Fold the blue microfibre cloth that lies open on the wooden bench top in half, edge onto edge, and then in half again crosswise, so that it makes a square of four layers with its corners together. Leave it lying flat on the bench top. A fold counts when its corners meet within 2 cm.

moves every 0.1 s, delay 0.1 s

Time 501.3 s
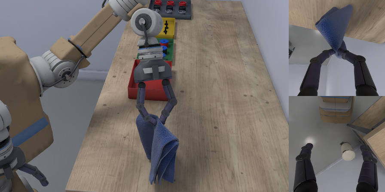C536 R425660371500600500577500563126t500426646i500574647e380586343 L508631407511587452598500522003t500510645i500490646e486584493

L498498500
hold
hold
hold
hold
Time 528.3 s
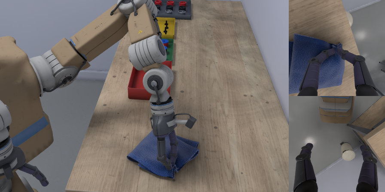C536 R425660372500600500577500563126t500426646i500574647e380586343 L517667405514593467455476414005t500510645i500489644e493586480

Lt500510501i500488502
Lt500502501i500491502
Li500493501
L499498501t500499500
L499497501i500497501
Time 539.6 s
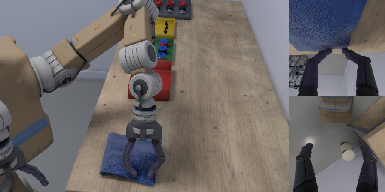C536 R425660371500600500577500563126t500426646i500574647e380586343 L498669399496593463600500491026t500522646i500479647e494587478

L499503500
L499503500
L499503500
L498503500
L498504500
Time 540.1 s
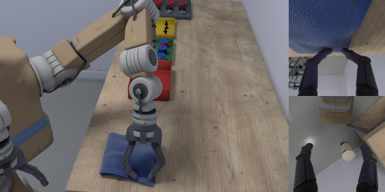C536 R425660372500600500577500563126t500426646i500574647e380586343 L499672399496593463600500491025t500521646i500479647e495587477

L499498500t500500501i500499500
hold
hold
Li500499500
L498499501
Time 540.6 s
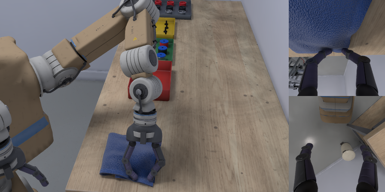C536 R425660372500600500577500563126t500426646i500574647e380586343 L499672399496593463600500491025t500521646i500479647e495587477

Lt500501500
Lt500495500i500504500
Li500505500
L498500500t500495500
Lt500494500i500505500
L498500500i500505500
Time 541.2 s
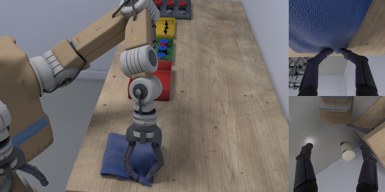C536 R425660372500600500577500563126t500426646i500574647e380586343 L499672399496593463600500491017t500516646i500483647e495587477

Lt500494500i500505500
Lt500494500i500505500
Lt500494500i500506500
L498501500t500494500i500506500
Lt500498499i500507499
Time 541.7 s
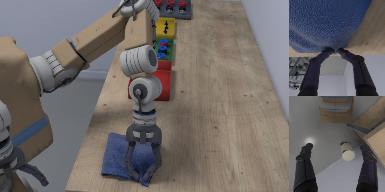C536 R425660372500600500577500563126t500426646i500574647e380586343 L498672398496593462600500491006t500509647i500487648e495587477

Lt500490495i500514494
L498501501t500478488i500531483
Lt500468480i500543469
Lt500467478i500545466
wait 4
L498493500500499500500
L498487500
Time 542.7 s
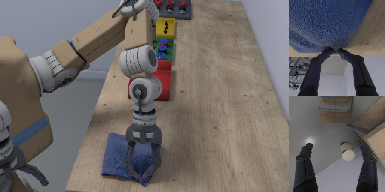C536 R425660371500600500577500563126t500426646i500574647e380586343 L498672398496593462600500491001t500507646i500489647e495588477

L499479500500499499500
L502473501501498498500
L510476501501497497500
L520483501501497497500
L526490502501496496500
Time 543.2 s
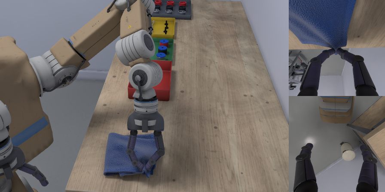C536 R425660372500600500577500563126t500426646i500574647e380586343 L502661399500593463600497495001t500507646i500489647e492583479

L528495502501495495500
L528498503500494494500i500544467
L528498503500495493500
L528498503500495493500
L527498502500495494500
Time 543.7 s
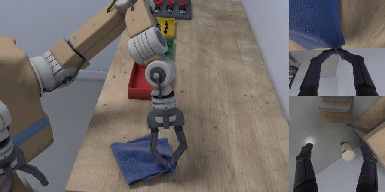C536 R425660372500600500577500563126t500426646i500574647e380586343 L518660400512593465599488503001t500507646i500490647e491582477

L522498502499496495500
L517499502499497495500
L509498501
L502498500500499498500
L499498500500499499500
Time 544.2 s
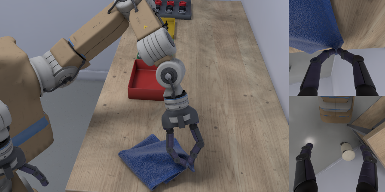C536 R425660372500600500577500563126t500426646i500574647e380586343 L528660401521591464598481509001t500507646i500490646e492582476

hold
L498497501
L495491502499500500500
L492484504497500500500
L488474507496500500500
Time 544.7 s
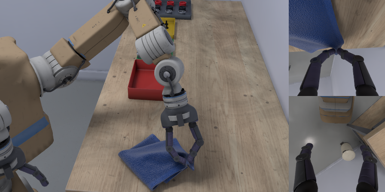C536 R425660371500600500577500563126t500426646i500574647e380586343 L527658401521591464598481510001t500507646i500490646e491582477

L486467509495501500500
L486464509494501499500
L488463509494500499500
L489463509494500500500
L489463509493501500500
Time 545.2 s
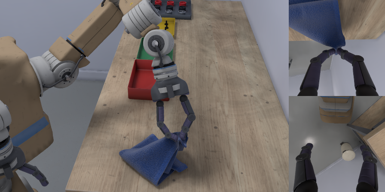C536 R425660372500600500577500563126t500426646i500574647e380586342 L521640406522586454598481511001t500507646i500490646e486581489

L490462509492501499500
L491463509492501499500
L492462506492501499500
L493462504492501499500
L495461502492500499500
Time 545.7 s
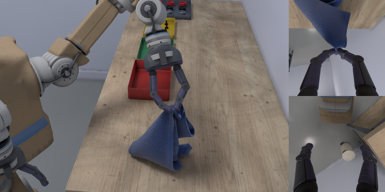C536 R425660372500600500577500563126t500426646i500574647e380586342 L517620410523578441597481512001t500507646i500490646e480583499

L497461501492500499500
L498462500493501499500
L499462499493501498500
L499461497493500498500
L500461496492500498500
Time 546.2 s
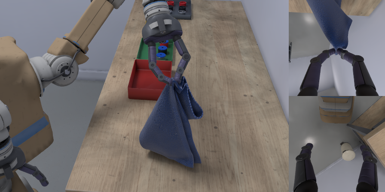C536 R425660371500600500577500563126t500426646i500574647e380586342 L517600409524568431597480514001t500507646i500490646e475580501

L501467496493500499500
L501475497495500499500
L500486498
hold
hold
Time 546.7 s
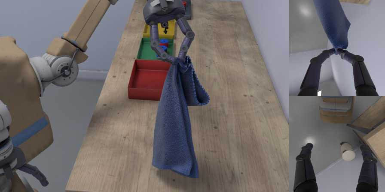C536 R425660371500600500577500563126t500426646i500574647e380586343 L518587408525562425597480516001t500507646i500490646e473576499

hold
hold
hold
L498498500
hold
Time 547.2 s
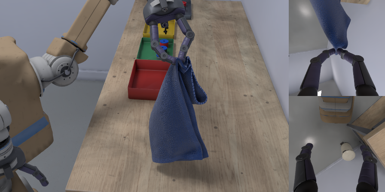C536 R425660372500600500577500563126t500426646i500574647e380586343 L518588408525562425597480516001t500507646i500490646e473576499

hold
hold
hold
hold
hold
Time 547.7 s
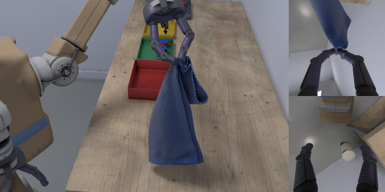C536 R425660371500600500577500563126t500426646i500574647e380586342 L518588408525562425597480516001t500507646i500490646e473576499

hold
hold
hold
hold
hold
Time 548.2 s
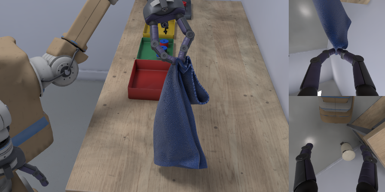C536 R425660371500600500577500563126t500426646i500574647e380586342 L518588408525562425597480516001t500507646i500490646e473576499

hold
hold
hold
hold
hold
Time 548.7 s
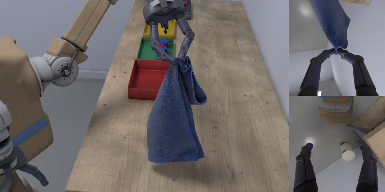C536 R425660371500600500577500563126t500426646i500574647e380586342 L518588408525562425597480516001t500507646i500490646e473576499

hold
hold
hold
hold
hold
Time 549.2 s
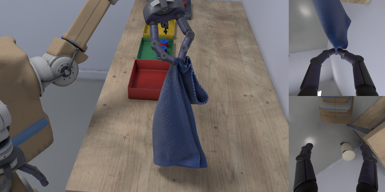C536 R425660371500600500577500563126t500426646i500574647e380586342 L518588408525562425597480516001t500507646i500490646e473576499

hold
hold
hold
hold
hold
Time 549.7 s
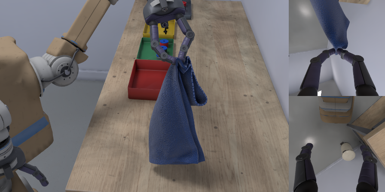C536 R425660371500600500577500563126t500426646i500574647e380586342 L518588408525562425597480516001t500507646i500490646e473576499

hold
hold
hold
hold
hold
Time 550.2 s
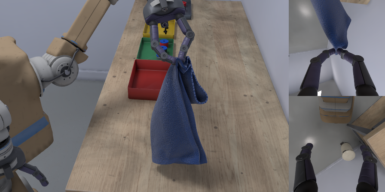C536 R425660372500600500577500563126t500426646i500574647e380586342 L518588408525562425597480516001t500507646i500490646e473576499

hold
hold
hold
hold
hold
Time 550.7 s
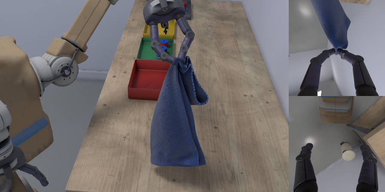C536 R425660371500600500577500563126t500426646i500574647e380586342 L518588408525562425597480516001t500507646i500490646e473576499

hold
hold
hold
hold
hold
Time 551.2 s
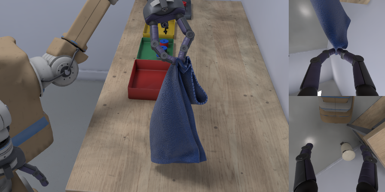C536 R425660371500600500577500563126t500426646i500574647e380586342 L518588408525562425597480516001t500507646i500490646e473576499

hold
hold
hold
hold
hold
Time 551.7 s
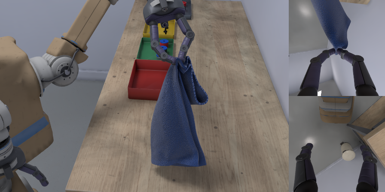C536 R425660371500600500577500563126t500426646i500574647e380586342 L518588408525562425597480516001t500507646i500490646e473576499

hold
hold
hold
hold
hold
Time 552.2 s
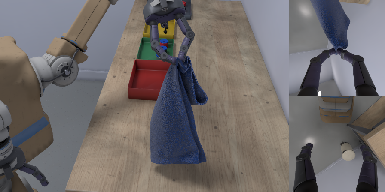C536 R425660371500600500577500563126t500426646i500574647e380586342 L518588408525562425597480516001t500507646i500490646e473576499

hold
hold
hold
hold
hold
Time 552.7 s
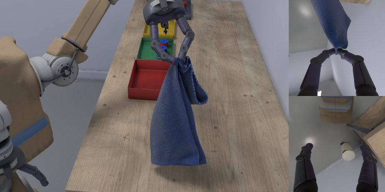C536 R425660371500600500577500563126t500426646i500574647e380586342 L518588408525562425597480516001t500507646i500490646e473576499

hold
hold
hold
hold
hold
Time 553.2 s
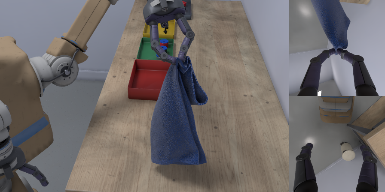C536 R425660371500600500577500563126t500426646i500574647e380586342 L518588408525562425597480516001t500507646i500490646e473576499

hold
hold
hold
hold
hold
hold
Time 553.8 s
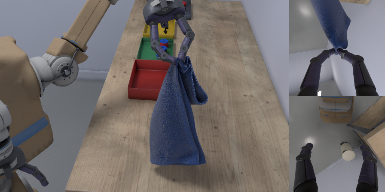C536 R425660372500600500577500563126t500426646i500574647e380586342 L518588408525562425597480516001t500507646i500490646e473576499

hold
hold
hold
hold
hold
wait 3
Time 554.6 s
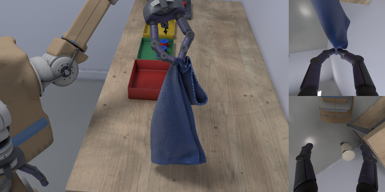C536 R425660371500600500577500563126t500426646i500574647e380586342 L518588408525562425597480516001t500507646i500490646e473576499

hold
hold
hold
hold
L500498497
L502498492499500499500
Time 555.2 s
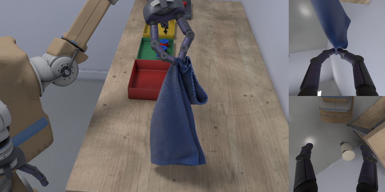C536 R425660372500600500577500563126t500426646i500574647e380586342 L518587407525562425597480516001t500507646i500490646e473576499

L506499483498500498500
L509500477498500498500
L511500474498499498500
L511500474498499497500
L510500475498499497500
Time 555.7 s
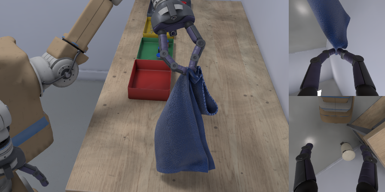C536 R425660371500600500577500563126t500426646i500574647e380586343 L523588397527559424596478517001t500507646i500490646e476574493

L510501475498499498500
L510501475498499498500
L510502474498500498500
L510503474498500498500
L510504474498499498500
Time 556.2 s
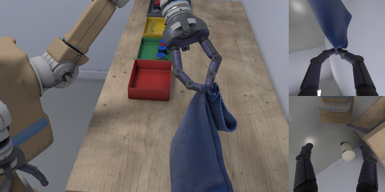C536 R425660371500600500577500563126t500426646i500574647e380586343 L530590383529556423595475518001t500507646i500490646e480572483

L509504474
L509505475499499498500
L508510477499499497500
L507515480
L503519489501500499500e511509491
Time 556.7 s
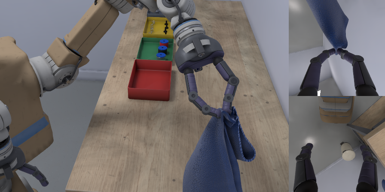C536 R425660371500600500577500563126t500426646i500574647e380586343 L536595369533554423594472520000t500507646i500490646e483572471

L499524497503499500500
L498528500504499500500
L498527500504500501500
L498526500503500501500
L498527500503499500500
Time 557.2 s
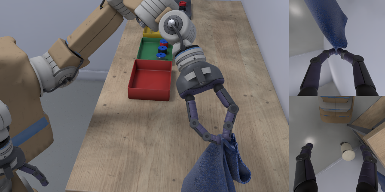C536 R425660372500600500577500563126t500426646i500574647e380586343 L536609367533559426594472519000t500507646i500490646e487575469

L498528500503500500500
L498526500503500501500
L499519500503500501500
L498512501
L498504501
